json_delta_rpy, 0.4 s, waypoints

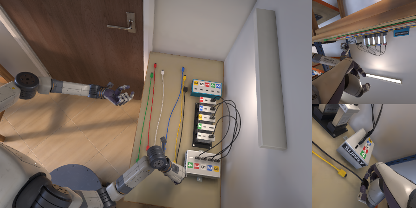R 390 -525 839, -26 -6 -96, 33 -94 -3, 10, tips 17 29 106, 18 64 107, 6 45 62, -10 42 56, -22 42 51. L 619 -141 962, 42 -51 75, 30 86 41, 10, tips 15 -29 124, 16 -65 125, 6 -44 74, -10 -40 66, -21 -39 59. Base. Camera 207 -480 2000, 37 17 -91, 50 -86 4

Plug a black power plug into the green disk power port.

{"right": {"position": {"x": 73.3, "y": 81.5, "z": 7.3}, "rotation": {"roll": 11.1, "pitch": -10.0, "yaw": 4.1}, "grip": 0.00, "thumb": {"thumb_x": 0.0, "thumb_y": 5.9, "thumb_z": -3.1}, "index": {"index_x": 1.1, "index_y": -7.1, "index_z": -3.3}, "middle": {"middle_x": 0.1, "middle_y": -0.8, "middle_z": 0.6}, "ring": {"ring_x": -0.2, "ring_y": 0.3, "ring_z": -0.2}, "little": {"little_x": 0.4, "little_y": 0.0, "little_z": -0.1}}, "left": {"position": {"x": -26.6, "y": -7.1, "z": -10.9}, "rotation": {"roll": -15.3, "pitch": 21.5, "yaw": -5.0}, "thumb": {"thumb_x": 0.1, "thumb_y": 0.6, "thumb_z": 0.2}, "index": {"index_x": -0.3, "index_y": 0.0, "index_z": -0.3}, "middle": {"middle_x": -0.1, "middle_y": 0.0, "middle_z": -0.1}, "ring": {"ring_x": -0.1, "ring_y": 0.0, "ring_z": -0.5}, "little": {"little_x": 0.4, "little_y": 0.2, "little_z": -0.2}}, "base": {"forward": 0.0, "left": -0.1, "turn_left": 0.0}}
